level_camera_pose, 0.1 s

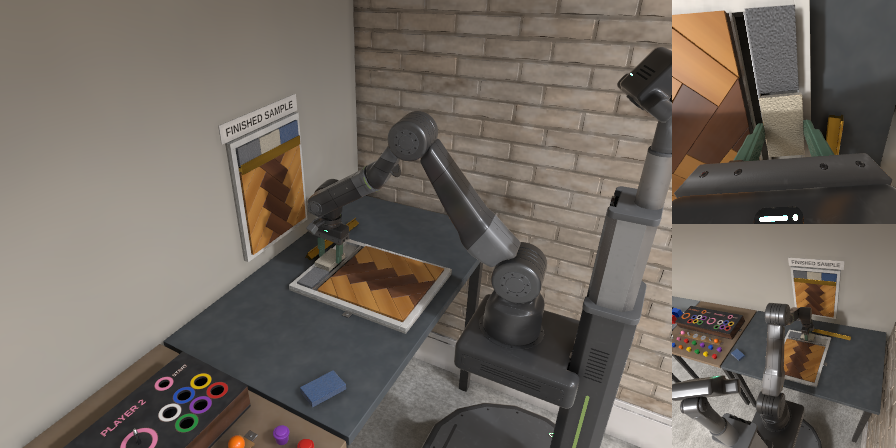R -61 897 1389, -6 100 3, -83 -7 55, 55. Base. Camera 946, -2 49 87, 100 5 0
R485724597494600503417493555055 B500500500

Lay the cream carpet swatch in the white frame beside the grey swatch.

R485725597494600503417493555050
